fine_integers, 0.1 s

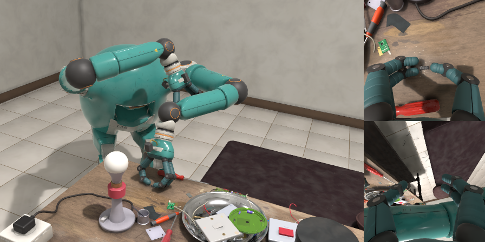R 470 130 157, 35 36 -87, -53 84 13, 70, tips 0 -44 146, 12 43 147, -12 43 147. L 666 -71 5, 40 -34 -85, -80 -58 -15, 20, tips 0 20 130, 12 -18 131, -12 -18 130. Camera 1538 -358 663, -83 35 -42, 36 93 6
46996,13024,15675,-6914,25768,3617,6966,0,-4392,14562,1152,4284,14667,-1152,4284,14667,66634,-7113,503,25704,-13817,8162,2039,0,1968,12954,1151,-1808,13056,-1152,-1753,12993

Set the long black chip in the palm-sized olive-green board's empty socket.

47010,13034,15656,-6915,25771,3617,7011,0,-4390,14479,1151,4320,14668,-1152,4320,14668,66656,-7130,520,25723,-13803,8123,2106,0,1998,12958,1151,-1822,13091,-1152,-1946,13095
